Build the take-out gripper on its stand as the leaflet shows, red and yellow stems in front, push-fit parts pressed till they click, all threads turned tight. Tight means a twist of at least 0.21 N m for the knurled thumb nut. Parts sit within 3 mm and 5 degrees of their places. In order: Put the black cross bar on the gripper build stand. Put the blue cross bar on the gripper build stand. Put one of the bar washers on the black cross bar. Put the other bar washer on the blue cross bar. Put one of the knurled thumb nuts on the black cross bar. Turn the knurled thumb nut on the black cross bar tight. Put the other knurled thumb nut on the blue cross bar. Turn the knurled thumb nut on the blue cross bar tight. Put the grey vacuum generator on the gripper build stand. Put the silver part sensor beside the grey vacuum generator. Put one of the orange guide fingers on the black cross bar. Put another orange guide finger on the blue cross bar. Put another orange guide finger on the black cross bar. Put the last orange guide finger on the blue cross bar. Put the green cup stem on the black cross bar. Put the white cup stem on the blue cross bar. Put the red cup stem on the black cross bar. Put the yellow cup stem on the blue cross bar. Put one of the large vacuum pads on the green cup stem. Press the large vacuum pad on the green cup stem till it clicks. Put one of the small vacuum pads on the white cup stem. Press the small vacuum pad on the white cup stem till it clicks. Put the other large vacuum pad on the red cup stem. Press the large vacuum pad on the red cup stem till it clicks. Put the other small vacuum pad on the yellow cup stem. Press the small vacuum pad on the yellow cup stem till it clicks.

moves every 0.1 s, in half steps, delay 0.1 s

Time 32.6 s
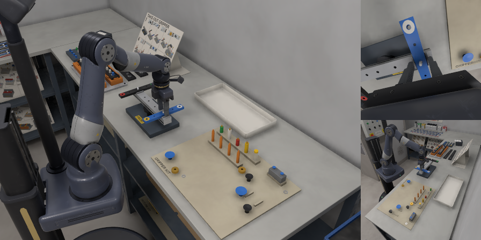C537 R472717556500600499555499416040e428615500

R556446451501508496500
R574464437501512496500
R583484431501514496500
R583498431501516496500
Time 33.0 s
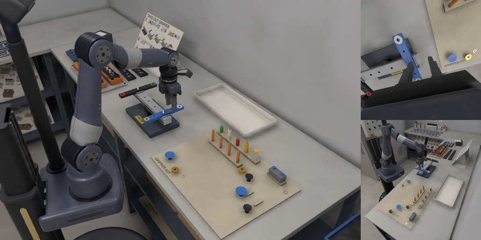C537 R484705547502600501549500413040e428613493

R583506430501516496500
R584510428502518494500
R583512430502518494500
R583512430500518494500
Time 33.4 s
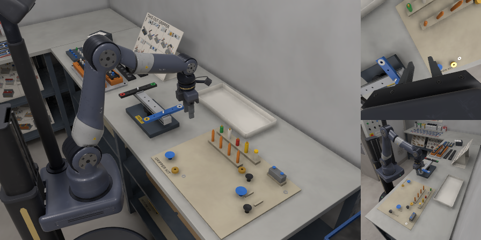C537 R502706532505600502538500408040e434614489

R584512428501520492500
R584510428501520492500
R584510428501520492500
R581512431500522494500
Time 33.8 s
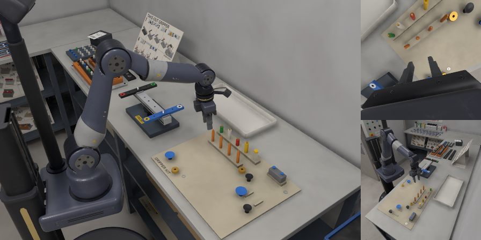C537 R521709516509600502524500403040e444617486

R581510431500522494500
R583510430501520492500
R584512428501520492500
R584512428498520493500
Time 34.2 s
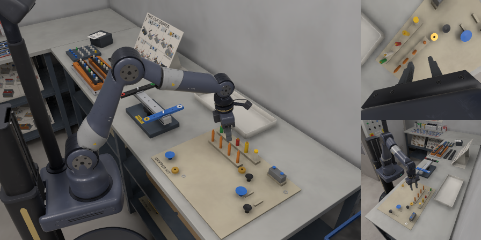C537 R537711503513599501510500401040e455623482

R581510431498520493500
R581510431500520494500
R581510431500518494500
R583512430498518493500
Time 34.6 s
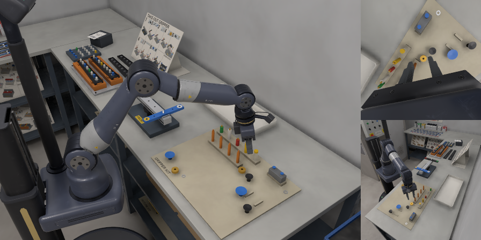C537 R558714486518598499493500400040e467632477

R580518433498518493500
R577526436498516493500
R574540437498514493500
R565554444500514496500
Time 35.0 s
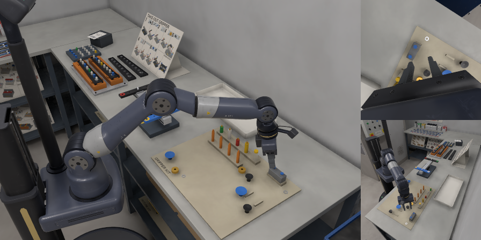C537 R574717473522598496481500402040e480647472

R550572455500512496500
R535578471498508495500
R518570486
R507554494
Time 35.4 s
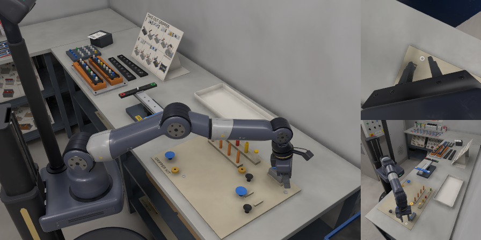C537 R588733461524597493471500404040e490666468

R501528498
hold
hold
hold
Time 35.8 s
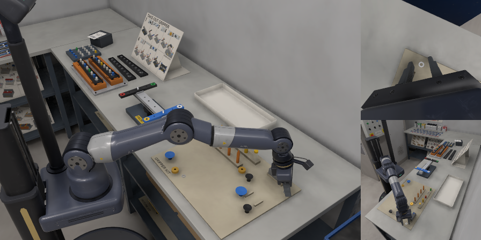C537 R590741460525597492471500404040e492670467

R498498499500500500491
hold
hold
hold
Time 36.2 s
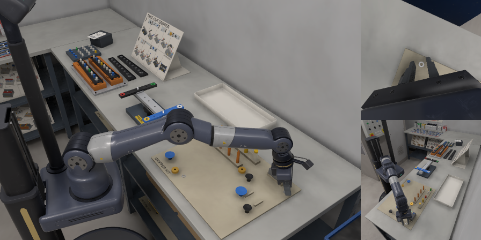C537 R590741460525597492471500404031e492670467

R497500501
R499504504500494500500
R499506504500488500500
R499510504
R497510501
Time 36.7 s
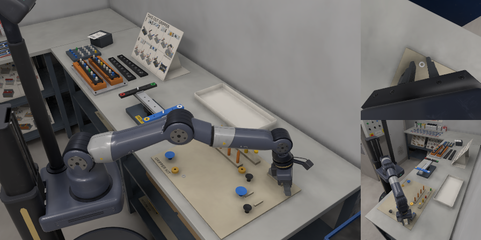C537 R590742460525597493475500403031e492671467

R498510499
R498508499
R498498499
hold
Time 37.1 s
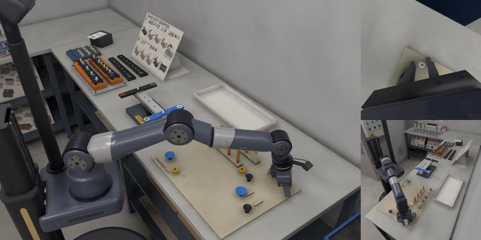C537 R590743461525597493476500403030e492671467

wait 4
R498500499
hold
hold
R498502499500498500497
hold
R498502499500500500497
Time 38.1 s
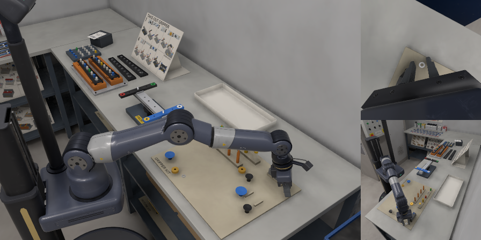C537 R590743460525597493476500403028e492671467

hold
R499502502503500499497
hold
R499502502500500500497
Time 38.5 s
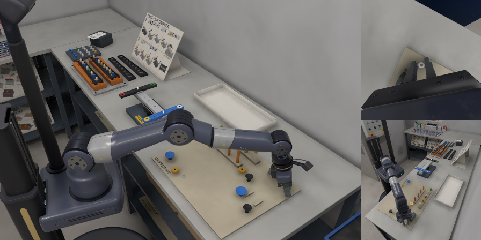C537 R589743460525597494476500403022e492671467

hold
R499502502500500500497
hold
R497502501500500500497
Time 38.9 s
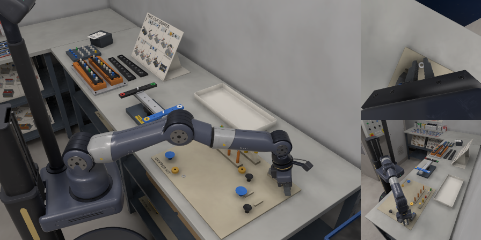C537 R590743460525597494476500403017e492671467

hold
hold
hold
R497494501
R497484501
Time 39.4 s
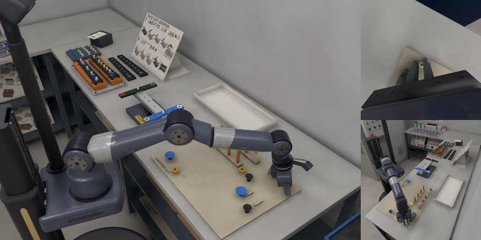C537 R590743461525597493476499403015e492671467

R497462501
R494436504
R483418515
R469410529
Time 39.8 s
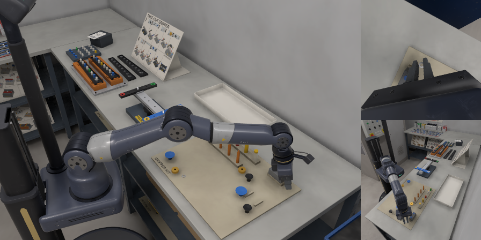C537 R589733461525597494476500403015e491668468

R455418543
R440434554
R431452566502502501500
R425468572
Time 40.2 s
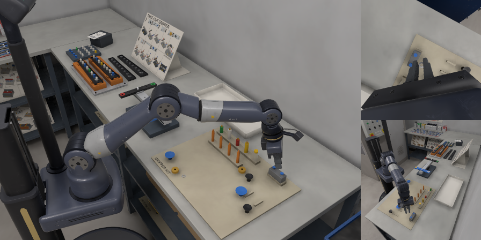C537 R578717472525597494476500403015e482649472

R424482573
R423488575
R422492573
R422492573500502500500
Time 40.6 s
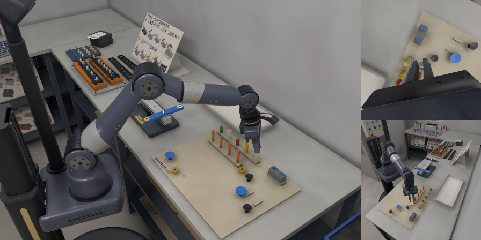C537 R561714488525597494476500403015e469634479

R421492575
R421492576
R422492573
R424492573
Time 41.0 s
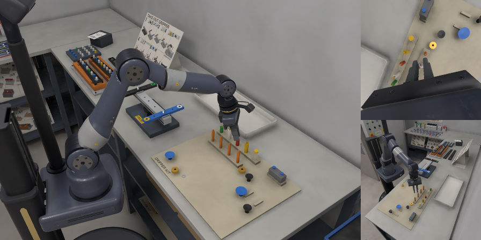C537 R544713505526596493475500403015e456625485

R421492576
R421494575499502502500
R424494573
R424492573
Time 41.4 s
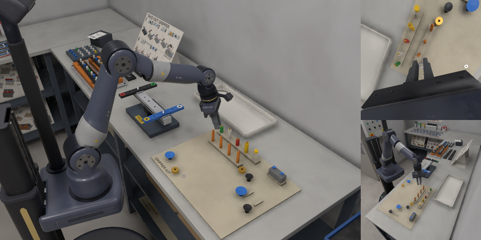C537 R529712520526596493474499403015e446619490

R422492573
R422494573502502501500
R421494575
R421492575
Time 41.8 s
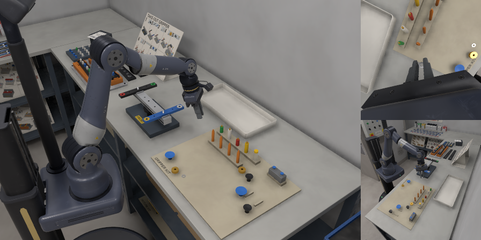C537 R510710538525596492473500404015e437617495

R421492575
R424494573
R424494573
R421494575499502502500
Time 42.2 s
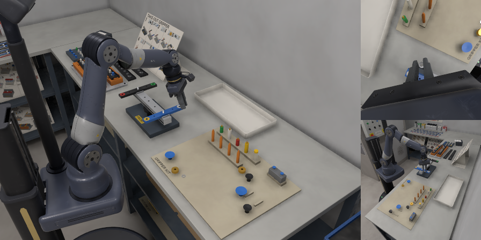C537 R495709553526596493473500404015e431616500

R422494573
R422494573
R422494573
R422494573
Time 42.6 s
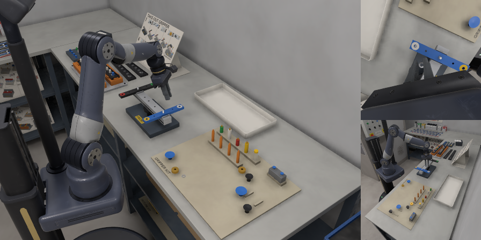C537 R478708569525596492472499404015e426618507

R422494573
R422494573
R424496573502502501500
R421498575
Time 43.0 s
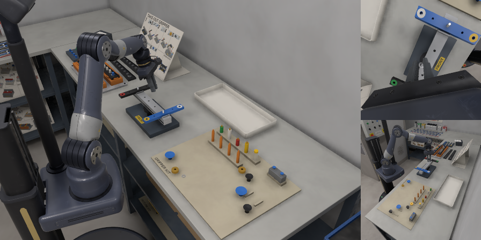C537 R461706586525596492472499404015e421621516

R426502570
R431508566
R443518553
R460528536
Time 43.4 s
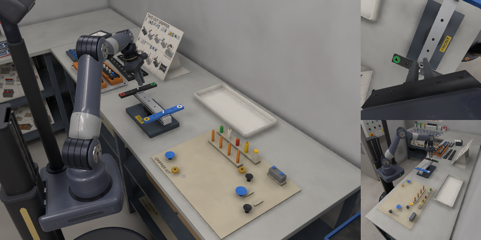C537 R445707602525596492471500404015e416628527

R479524520500500500500
R493512506
hold
hold
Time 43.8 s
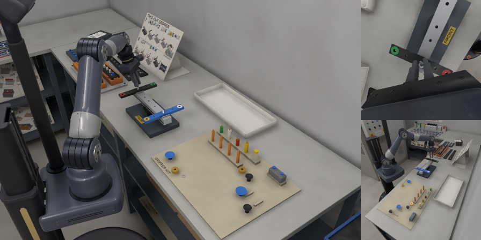C537 R439712608525596491471499404015e414632532

hold
hold
hold
R501498496
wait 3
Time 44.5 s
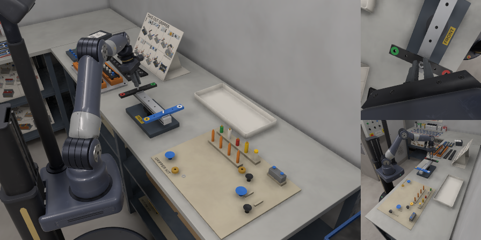C537 R439712607525596492471499404015e414632532

R501502498
R502504501501500503500
R504506501
R504508501
R502510501
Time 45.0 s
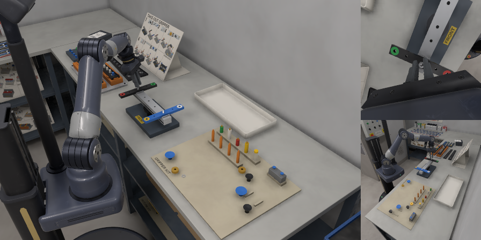C537 R440713608524597492471499404015e414632533

R501510498
R501510498
R501510498
R499510497
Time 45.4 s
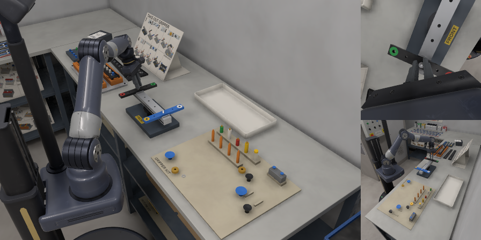C537 R440715608524597492471499404015e415633534

R499508497
R499508497
R501510498
R501498498
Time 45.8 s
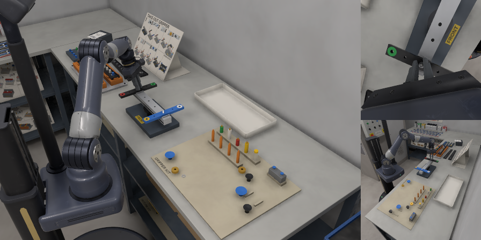C537 R440717608524597492471500404015e415633534

hold
hold
hold
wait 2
R499498497500500500516
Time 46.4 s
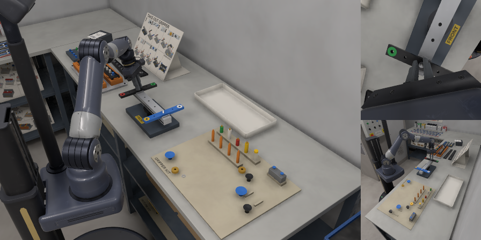C537 R440717608524597492471499404015e415634534

hold
hold
hold
R501498498
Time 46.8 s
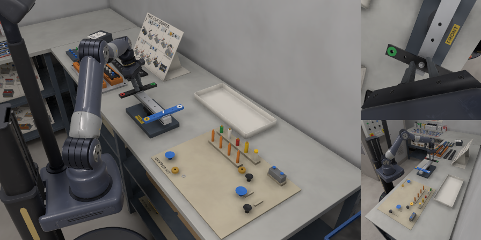C537 R440717608524597492471499404031e415634534

R501486498
R501468496
R509458476502500501500
R520456450
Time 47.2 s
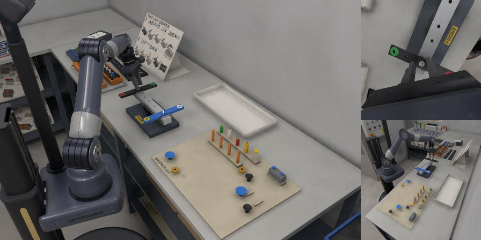C537 R440713608524597492471499404031e415633533

R531464426501498503500
R537478411500498504500
R541492400500498504500
R540498402500496504500
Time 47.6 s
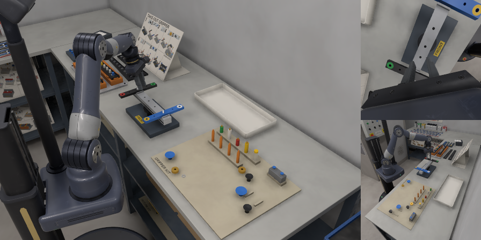C537 R446707593522597493472500404031e416622520

R542500403500496504500
R542502403502498505500
R541502400502496505500
R541502400500496504500
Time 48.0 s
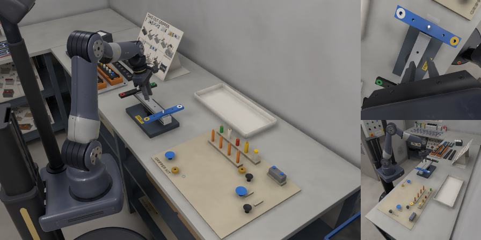C537 R457708569518598496475500403031e418615504

R540504402500496506500
R543504401500496506500
R543502401502496505500
R541502400502496505500
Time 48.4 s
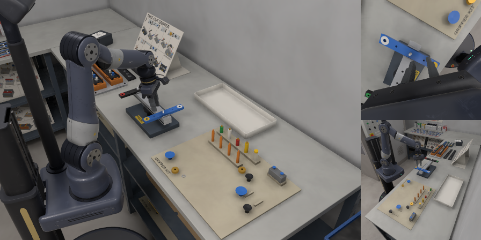C537 R466709548514599497478500402031e417610490

R541502400500496506500
R542504403500496506500
R544504399500496504500
R543504401500496504500
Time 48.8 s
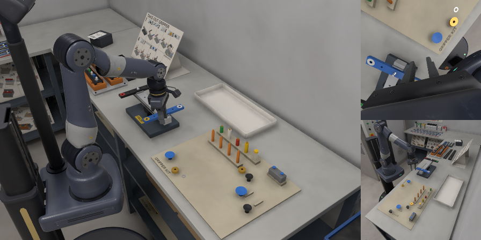C537 R475710526509600499481501402031e416609480

R541506400500496504500
R543508401499496504500
R542516403498496506500
R541530406498496506500
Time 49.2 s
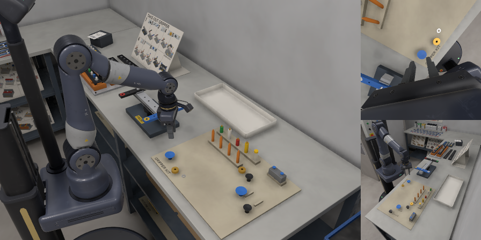C537 R484712505505600500485501401031e416608476

R537550416499498504500
R530566428499498504500
R524582445499498502500
R516590463499498502500
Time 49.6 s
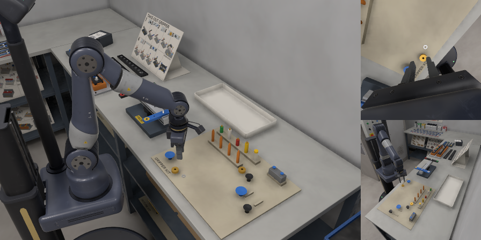C537 R491724488501600500487500401031e426610475

R508582480
R504568491
R501538496
hold
